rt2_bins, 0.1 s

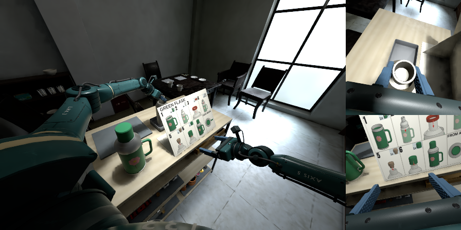R 518 103 1009, 26 83 -49, 95 -30 0, 110. L 667 503 1077, 69 -16 -70, -23 -97 0, 44. Base. Head 33 35. Camera 103 48 1446, 69 45 -58, 55 -84 0

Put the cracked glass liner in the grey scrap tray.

0 128 128 128 128 128 128 0 128 128 128 128 127 128 109 128 128 128 128 128
